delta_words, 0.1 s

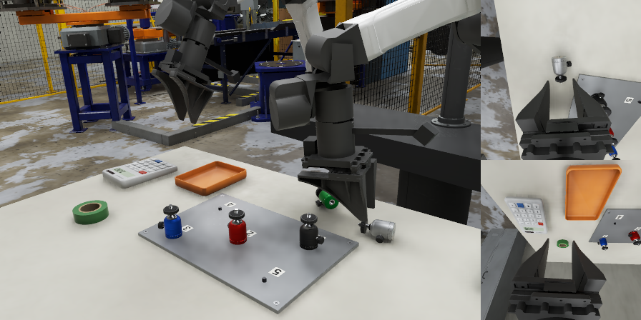R -121 216 876, -38 87 -33, 64 -1 -77, 44. L 185 307 593, 8 100 -3, -50 1 -87, 44. Camera 354, -2 34 94, 100 5 0

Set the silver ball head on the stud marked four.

R tipaway 0 L left 1 down 4 tipaway 0
